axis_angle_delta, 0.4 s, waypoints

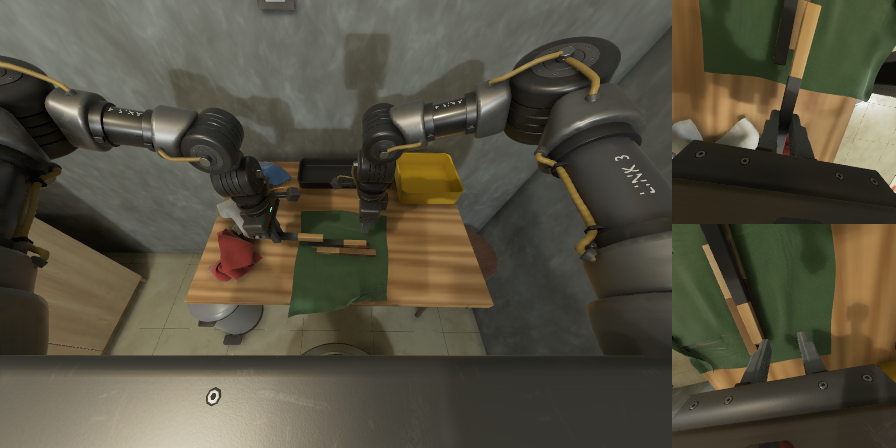R 500 -83 68, -1 1 -100, 100 -6 -1, 37. L 443 155 90, -1 -15 -99, -100 6 0, 14. Base. Head 0 55. Camera 123 0 601, 57 0 -82, 0 -100 0

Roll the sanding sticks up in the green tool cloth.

right position: 4.5 -4.8 -1.5; rotation: -0.10 -0.99 -0.11 0.2
left position: -0.1 -3.6 -0.2; gripper: 0.7
base: 0.0 0.0 0.0
